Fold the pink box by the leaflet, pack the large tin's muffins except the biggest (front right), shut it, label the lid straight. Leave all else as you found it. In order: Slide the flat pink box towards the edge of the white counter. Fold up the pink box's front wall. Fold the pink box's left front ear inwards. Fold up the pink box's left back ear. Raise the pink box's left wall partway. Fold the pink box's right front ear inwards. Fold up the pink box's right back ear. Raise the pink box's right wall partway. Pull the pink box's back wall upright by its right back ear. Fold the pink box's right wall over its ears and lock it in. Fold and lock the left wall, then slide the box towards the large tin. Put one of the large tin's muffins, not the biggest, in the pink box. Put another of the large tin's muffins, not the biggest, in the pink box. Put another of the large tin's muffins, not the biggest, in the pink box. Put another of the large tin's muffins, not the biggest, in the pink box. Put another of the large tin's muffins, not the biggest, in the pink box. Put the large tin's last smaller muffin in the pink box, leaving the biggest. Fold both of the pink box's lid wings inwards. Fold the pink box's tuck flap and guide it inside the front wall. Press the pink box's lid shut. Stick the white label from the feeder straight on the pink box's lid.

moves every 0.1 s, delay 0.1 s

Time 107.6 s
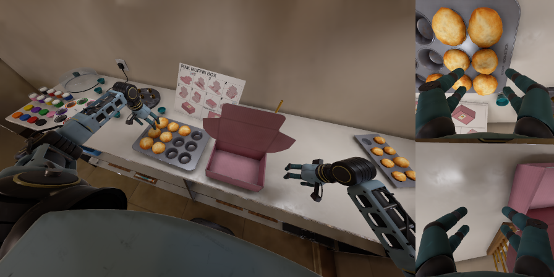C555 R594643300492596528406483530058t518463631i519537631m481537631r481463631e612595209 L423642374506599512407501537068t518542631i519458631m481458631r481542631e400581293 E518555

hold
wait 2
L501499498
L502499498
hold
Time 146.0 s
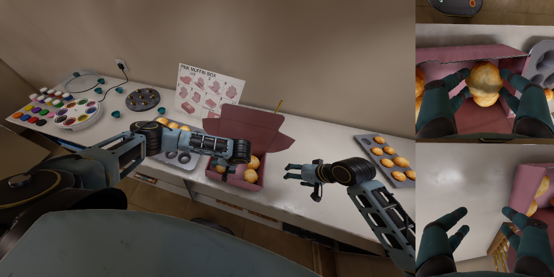C555 R594643300491596528406483530058t518463631i519537631m481537631r481463631e612595210 L518656318480596521408474530048t518532631i519468631m481468631r481532631e454589311 E518555

L497519501i500501500m500501500r500499500
L497512501t500504500i500497500m500497500r500503500
Lt500508500i500492500m500492500r500508500
Lt500509500i500491500m500491500r500509500
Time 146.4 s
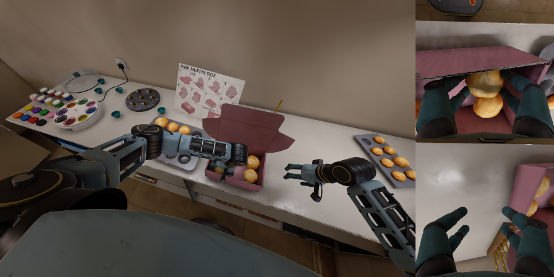C555 R594643300491596528406483530058t518463631i519537631m481537631r481463631e612595210 L518662319480596521408474530054t518536631i519465631m481465631r481535631e454591309 E518555

hold
L499499499
hold
hold
L499493498
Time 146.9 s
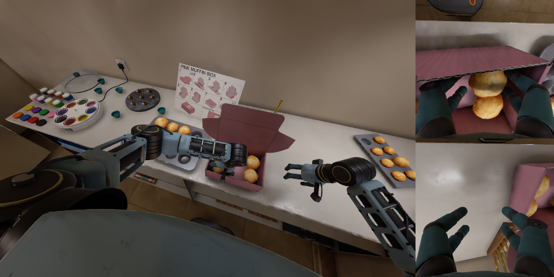C555 R594643300491596528406483530058t518463631i519537631m481537631r481463631e612595210 L518662319480596521408474530067t518541631i519459631m481459631r481541631e454591309 E518555

L501482497
L503468495
L505454493
L502448495500498500500t500503500i500496500m500496500r500503500e501482512
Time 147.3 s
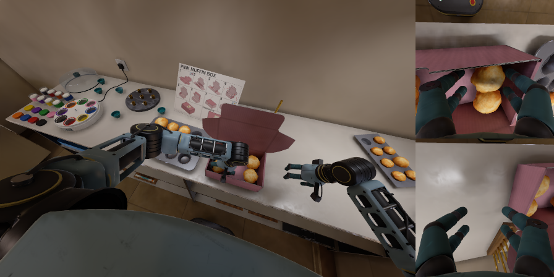C555 R594643300491596528406483530058t518463631i519537631m481537631r481463631e612595210 L518658318481596521408475530067t518541631i519459631m481459631r481542631e454590310 E518555

L496448500500495500500
L484458510501489499500i500497500m500497500
L471472521501483497500
L461484530501478496500
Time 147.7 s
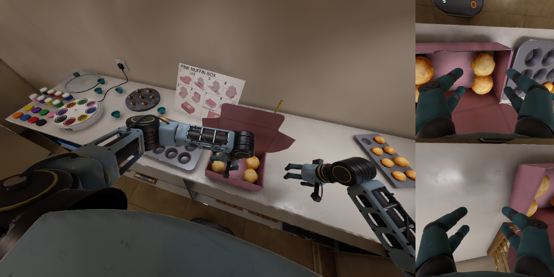C555 R594643300491596528406483530058t518463631i519537631m481537631r481463631e611595210 L518641318480596521407475526072t518544631i519456631m481456631r481544631e452584314 E518555

L456491535501476496500
L454494536501475496500
L454495536501475496500
L455495536502475496500
